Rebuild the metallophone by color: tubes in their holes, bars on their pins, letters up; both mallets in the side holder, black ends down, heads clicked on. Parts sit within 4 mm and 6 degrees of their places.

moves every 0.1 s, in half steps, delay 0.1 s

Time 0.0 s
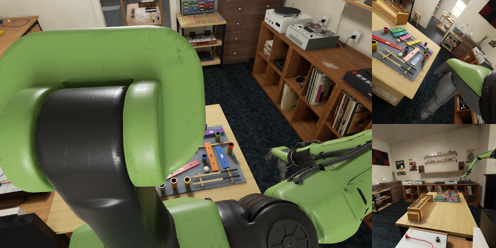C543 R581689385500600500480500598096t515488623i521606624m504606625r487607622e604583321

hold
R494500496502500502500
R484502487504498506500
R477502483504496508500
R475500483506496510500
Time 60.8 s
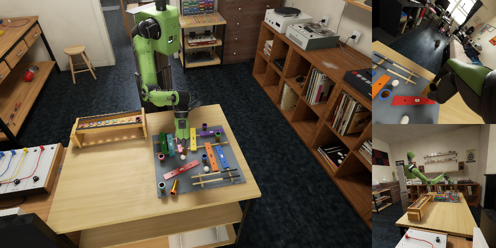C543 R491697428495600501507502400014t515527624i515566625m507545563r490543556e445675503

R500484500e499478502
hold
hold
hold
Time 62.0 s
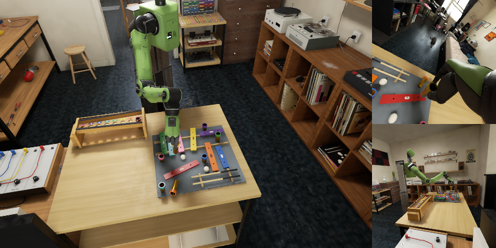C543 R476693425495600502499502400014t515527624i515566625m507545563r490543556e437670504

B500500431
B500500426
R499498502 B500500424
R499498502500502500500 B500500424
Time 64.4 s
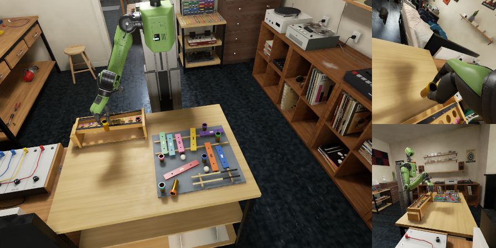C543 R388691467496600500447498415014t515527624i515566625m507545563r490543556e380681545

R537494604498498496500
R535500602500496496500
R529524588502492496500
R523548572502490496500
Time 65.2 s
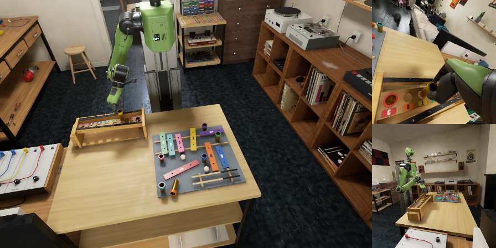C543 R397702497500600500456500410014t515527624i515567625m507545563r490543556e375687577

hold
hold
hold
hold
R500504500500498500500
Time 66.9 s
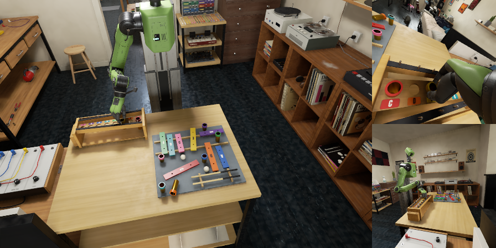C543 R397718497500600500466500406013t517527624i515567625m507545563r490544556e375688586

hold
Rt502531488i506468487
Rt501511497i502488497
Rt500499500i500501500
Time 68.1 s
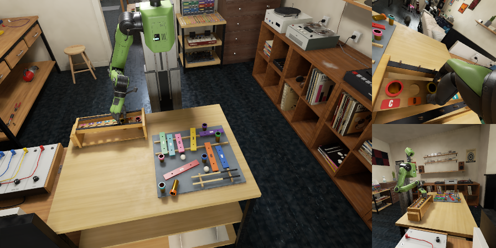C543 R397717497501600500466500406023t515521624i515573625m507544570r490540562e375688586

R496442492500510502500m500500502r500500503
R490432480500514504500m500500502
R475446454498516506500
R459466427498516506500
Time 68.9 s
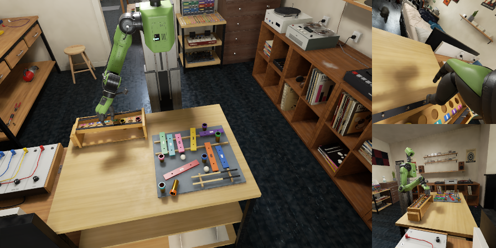C543 R384703475494600499447496415022t515521624i515573626m507544574r490540566e374684562

R433504415500514504500
R429502417500514502500
R427500419500514502500
R425498421500512500500
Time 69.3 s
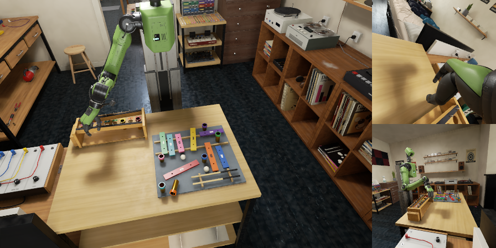C543 R370703457493600501438496421022t515521624i515573626m507544574r490540566e374679547

R423498425498512500500
R421496429498512498500
R427494441498510498500
R441494455498508498500
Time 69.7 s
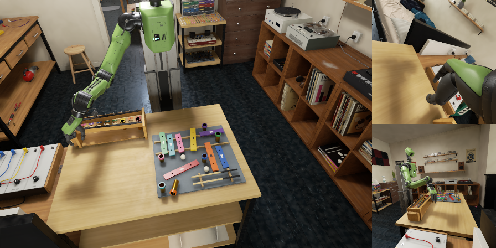C543 R354703441494600502431497428022t515521624i515573626m507544574r490540566e375670533

R464498476
hold
hold
hold
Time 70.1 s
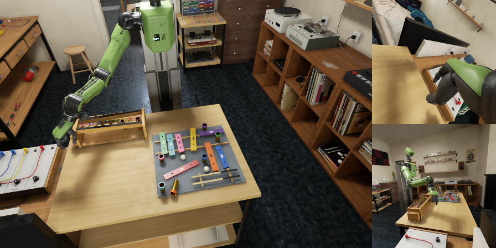C543 R348702436495600502429498429022t515521624i515573626m507544574r490540566e375663526

hold
hold
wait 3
B500500503
B500500512
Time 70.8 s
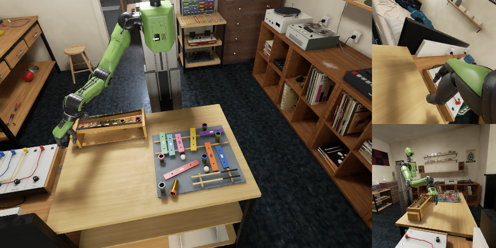C543 R348702436495600501429497429022t515521624i515573626m507544574r490540566e375664527

R500500500 B500500525
B500500539
R504500498 B500500551
B500500561
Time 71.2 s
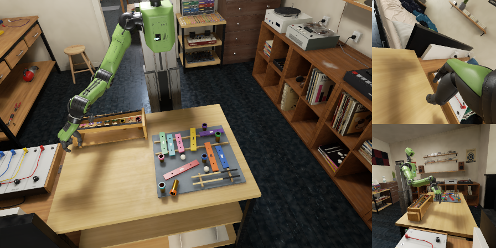C543 R359702430495600501434497425022t515521624i515573626m507544574r490540566e380664522

R504500500 B500500568
R502498500500500500500 B500500572
R502498500 B500500575
B500500576
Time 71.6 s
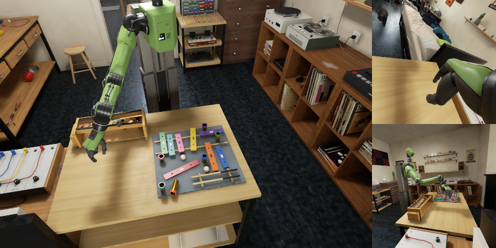C543 R397702415495600500450497413022t515521624i515573626m507544574r490540566e399664510

B500500575
B500500570
B500500562
B500500552
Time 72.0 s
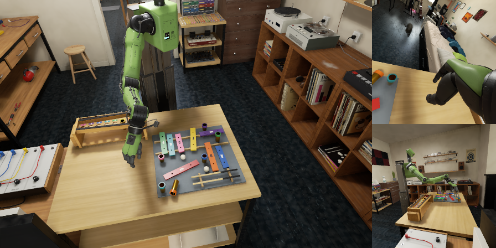C543 R441702408495600499471498404022t515521624i515573626m507544574r490540566e422664501

R497500501 B500500542
B500500530
B500500517
R497500500
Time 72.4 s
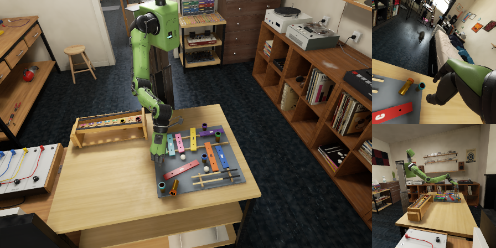C543 R467702409495600498484497401022t515521624i515573626m507544574r490540566e436664498

hold
R498500499
hold
R502500501500500500500
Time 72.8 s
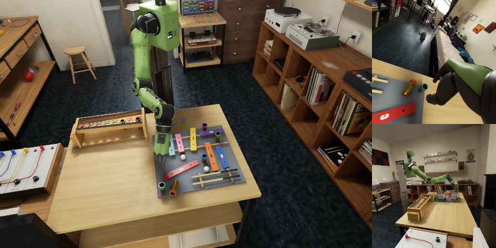C543 R468702409495600498485497401022t515521624i515573626m507544574r490540566e436664498

R502500501
hold
hold
R500504500
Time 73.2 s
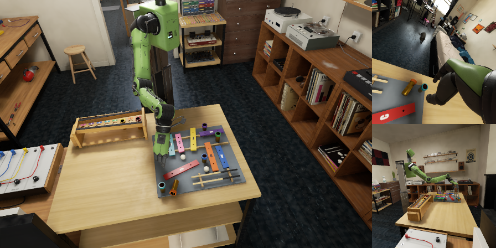C543 R468702409495600498484497401022t515521624i515573626m507544574r490540566e436664498

R500514500e500516500
R500530500e500534500
R500544500e500544500
R500552500e500546503
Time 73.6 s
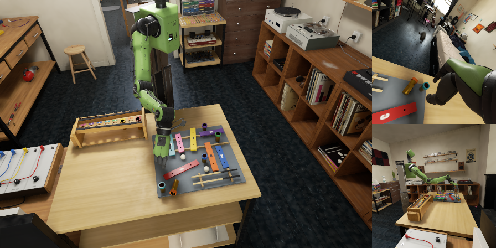C543 R468707409495600498484497401022t515521624i515573626m507544574r490540566e436667498

R502552501e500546503
R502548501e502544501
R500542500e500542500
R500536500e500540500
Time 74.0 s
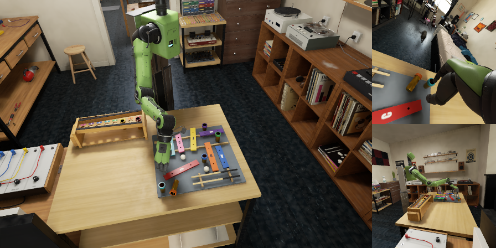C543 R468718409495600498485497401022t515521624i515573626m507544574r490540566e436677498

R500522500e500532497
hold
hold
hold
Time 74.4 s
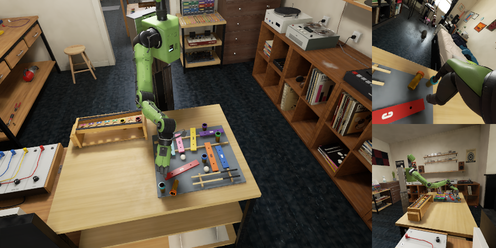C543 R468722409495600498484497401022t515521624i515573626m507544574r490540566e436684498

hold
hold
R494502481501502498500t500499500i500501500
R488504463502504497500
R483506450501506496500
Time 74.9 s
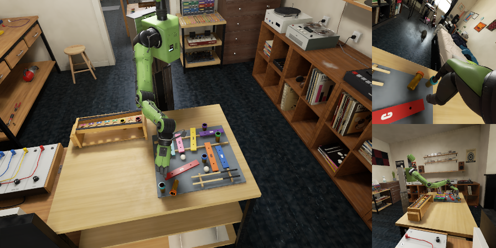C543 R467722407495600499484498401022t515521624i515573626m507544574r490540566e437682497

R477508448500506493500t500499500i500501500
R478508459501506496500
R482508474501504496500
R491506488
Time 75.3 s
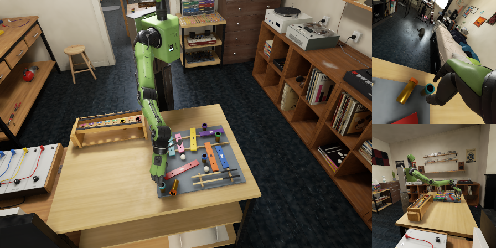C543 R463724397499600500480500402024t515520624i515574626m507544574r490540566e442672491

hold
R500500500
hold
hold
R502512501500498500500
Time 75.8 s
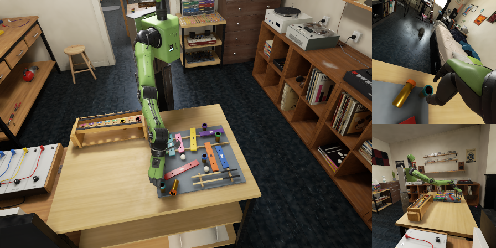C543 R462725395500600500479500402024t515520624i515574626m507544574r490540566e443670489

R500524503
R502528501500496500500
R500524500
R500514500500498500500
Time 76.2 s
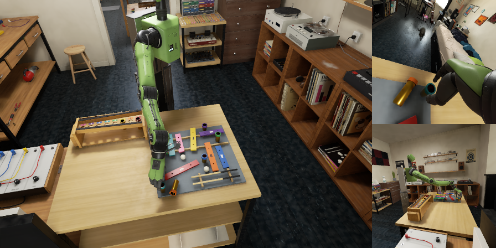C543 R462729396500600500481500402024t515520624i515574626m507544574r490540566e444670490

hold
hold
hold
Rt500505500i500494500
hold
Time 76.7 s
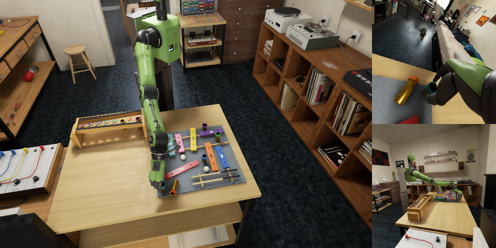C543 R462731396500600500481500402024t515520624i515574626m507544574r490540566e444670489

Ri500494500
Rt500504500i500494500
Ri500494500
Rt500505499i501492498
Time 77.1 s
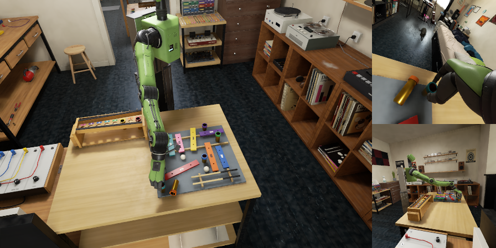C543 R462731396500600500481500402017t515524624i515568626m507544574r490540566e444670489

Rt502522494i504477492m500500498r500500498
Rt504537485i507465483m500500497r500500497
R500492500t505542481i507462480m500500497
R502476501500502500500t505542481i507461480m500500497r500500497
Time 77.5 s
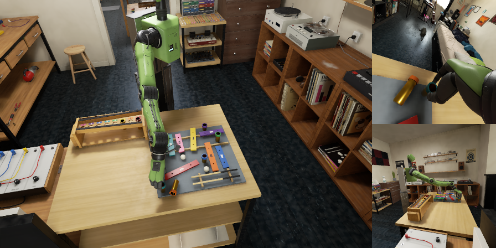C543 R462731396500600500481500402014t515525624i515565625m507544572r490540564e444670489

R509458504499504502500m500500497r500500497
R520444513i507461479m500500497
R537438528496498502500i507460479m500500497r500500497
R550440543496492502500
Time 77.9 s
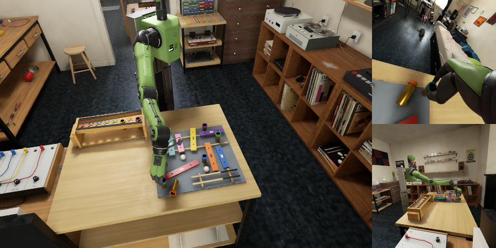C543 R465721397499600499480499402013t515526624i516566625m507544568r490540561e443672490

R558442556494488501500m500500497r500501497
R560440563494486501500
R561442568493484500500m500500497r500501498
R560442573494484498500
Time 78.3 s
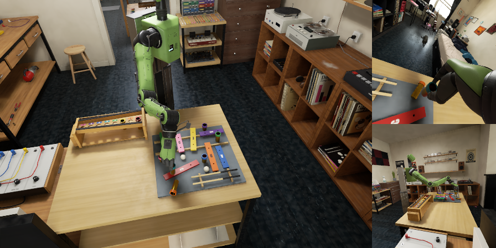C543 R477708409499600494489494401013t515526624i516566625m507544565r490541558e440680496

R554446571495486496500
R548450563495486496500t506541481m500501499r500501499
R535466544497490498500
R518484519
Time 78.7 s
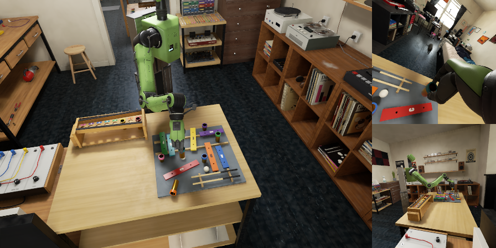C543 R487697424502599490499490401013t515526624i516566625m507544563r490542556e441686500

R508496503500498500500
R503500500
hold
B500500498
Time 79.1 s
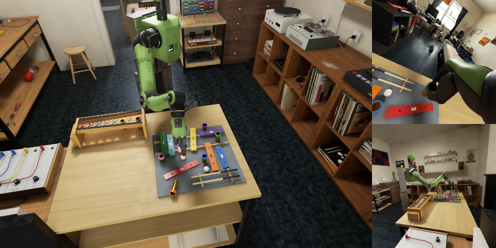C543 R488696425502599489501489401014t515526624i516566625m507545563r490542556e441687501

B500500490
B500500479
R498500499 B500500467
B500500457
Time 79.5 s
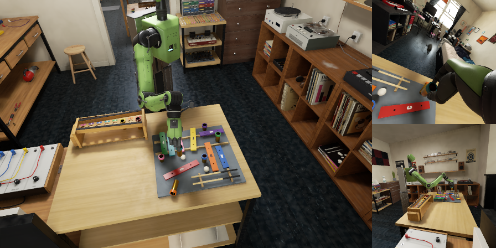C543 R481696423502599489496489401014t515526624i516566625m507545563r490542556e438687501

B500500447
R499498502 B500500439
R497498501500502500500 B500500433
B500500428
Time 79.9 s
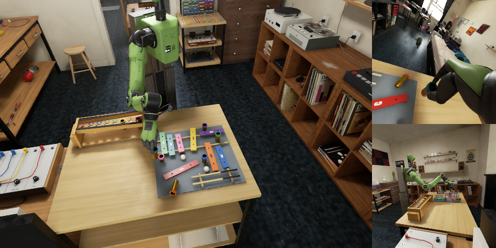C543 R450696421500599489480489403014t515526624i516566625m507545563r490542556e422687504

B500500424
B500500421
B500500420
B500500421
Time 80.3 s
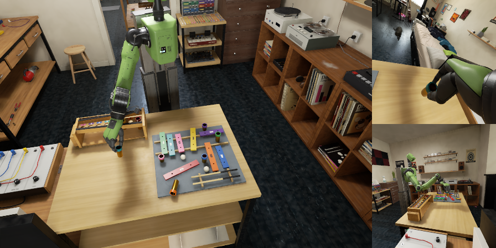C543 R407696426498599490458490410014t515526624i516566625m507545563r490542556e400687513

B500500424
B500500427
B500500433
Rt507541481r500501500 B500500440
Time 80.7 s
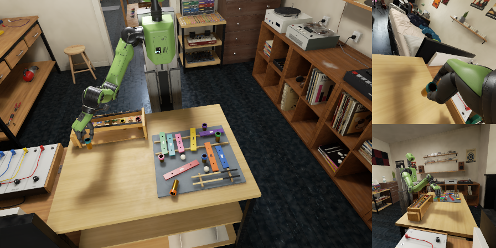C543 R367696440496599490438490422014t515526624i516566625m507545563r490542556e380687527

B500500448
R502500500 B500500457
B500500468
R502500500 B500500479
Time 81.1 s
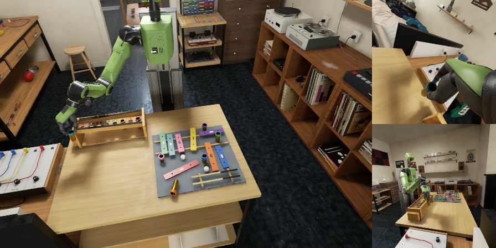C543 R344696454494599491428490432014t517526624i516566625m507545563r490543556e368687539

B500500490
R504500497
R504500497500500500500
R502498500
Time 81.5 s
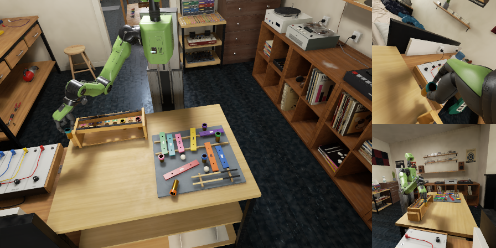C543 R340696457494599491426490434014t517526624i516566625m507545563r490543556e365687543

hold
hold
hold
R524496518500496502500
R549492539501492504500
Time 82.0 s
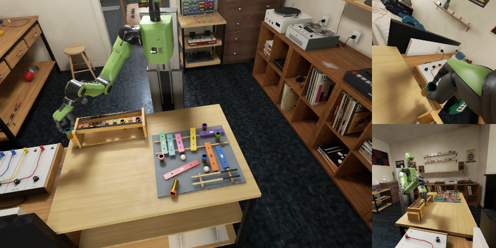C543 R341696457494599491426490433014t517526624i516566625m507545563r490543556e365687542

R567488558499488504500
R575488571499486504500
R578490576501486504500
R576490577500484502500
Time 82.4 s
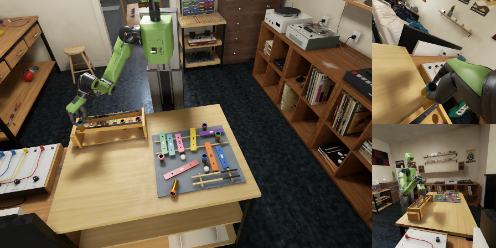C543 R355694470492599489433486427014t517526624i516566625m507545563r490543556e367693550

R575494579500484502500
R571502580504486499500
R559524570511492494500
R545548554516498489500
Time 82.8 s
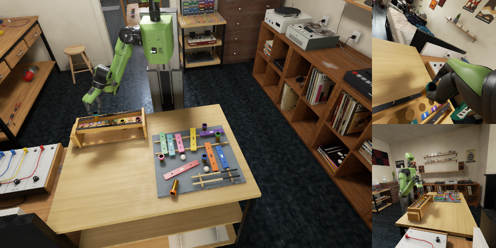C543 R369693487492599489441487420014t517526624i516566625m507545563r490543556e370700560

R526560529518504488500
R508558509516508489500
R502536500t503541481i507461480
R500512498504502497500
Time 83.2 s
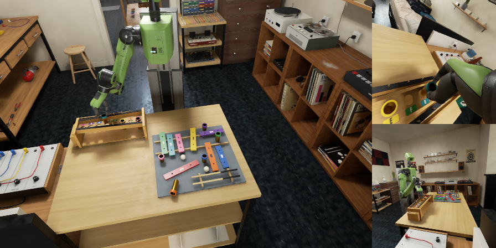C543 R374705493500600501438501422014t517526624i516566625m507545563r490543556e374705566

hold
hold
hold
hold
R502504500
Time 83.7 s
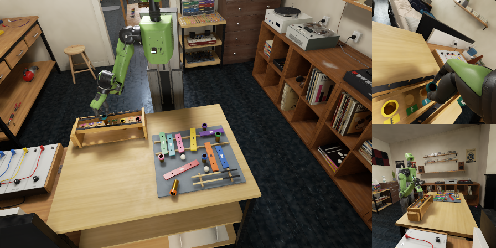C543 R374706493500600502438502422014t515526624i515566625m507545563r490543556e375705566

R502510500498500498500
R502514500
R500518498
R500528500500498500500
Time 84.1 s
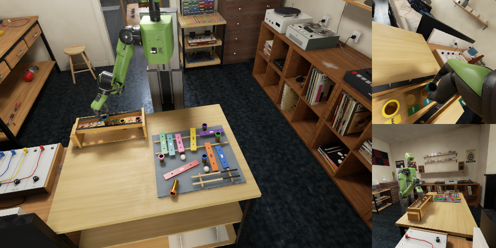C543 R374708493501600501438501422014t515526624i515566625m507545563r490543556e375706567

R500536500500496500500
R502538500500494500500
R502536500
R500522500
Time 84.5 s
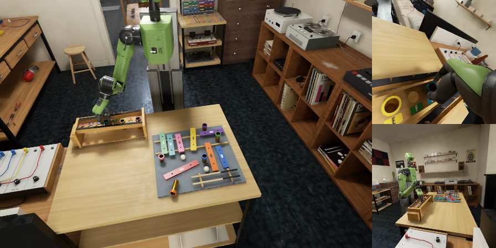C543 R374716492501600501440501420014t515526624i515566625m507545563r490543556e376707572

R500506500498498500500
hold
R500500502500500500500
Rt504532488i506469487
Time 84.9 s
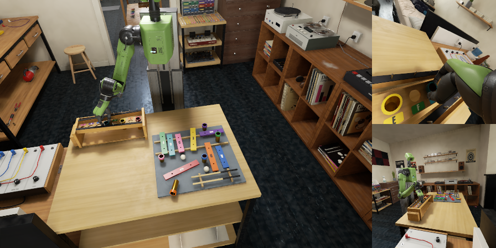C543 R374718492501600500441501419014t515526624i515566625m507545563r490543556e376708574

Rt501512497i501489497
Rt500499500i501501500
Rt500498500i501502500
Rt500497500i501503500
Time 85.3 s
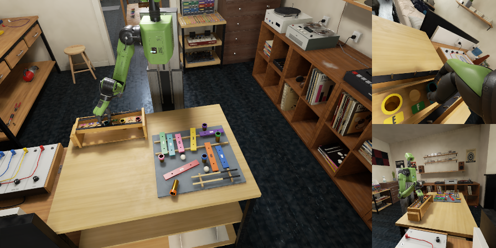C543 R374718493501600501441501420016t516525624i515568626m507545563r490543556e376708574

Rt500496500i500503500
Rt500493500i500507500m500499505r500498504
Rt500496500i500505500m500498507r500499505
Rm500498508r500499505
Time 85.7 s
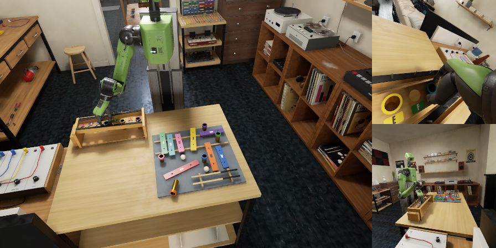C543 R374718493501600501441501420024t515519624i515573626m507544566r490542558e376708574

Rm499500506r500499505
R500496498i499501500m499501504r500499505
R500484498500502500500r500499504
R500468498500504500500r500499502
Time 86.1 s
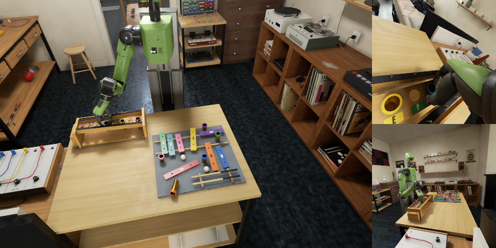C543 R374717493501600501440501420025t515518624i515574625m506543573r490541564e376708574

R497448495500506500500t500501500m500500501
R491438485500508500500
R472446463498510502500
R453464440496512503500
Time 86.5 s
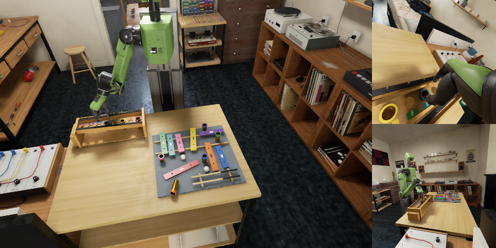C543 R373706490501600500436500423025t515519624i515575625m506543574r490540566e375705566

R441482428496514501500
R436498425496514499500i500499500
R435508427494514499500
R431512430494514499500
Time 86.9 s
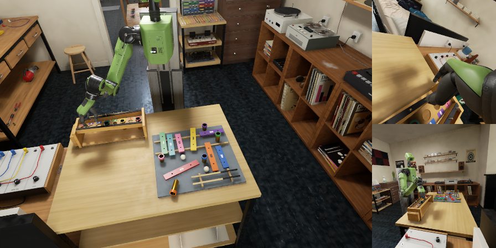C543 R360703474500600498429498430025t516519624i515575625m506543574r490540566e371698554

R427520433494512499500
R426526437494512499500
R425530441494512499500
R424530446493512497500
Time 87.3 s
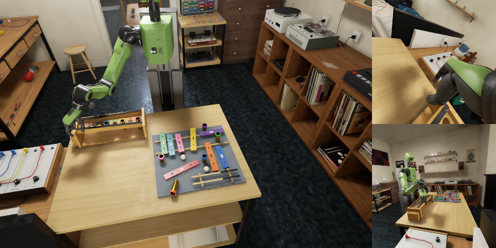C543 R345708460501600494422497437024t516519624i515575625m506543574r490540566e368692547

R431530452493512497500
R442524465493510497500
R465514480
hold
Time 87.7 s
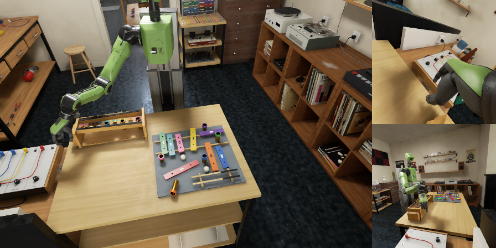C543 R332713450503600491418497444024t516519624i515575625m506543574r490540566e366685540

hold
hold
hold
hold
B500500502
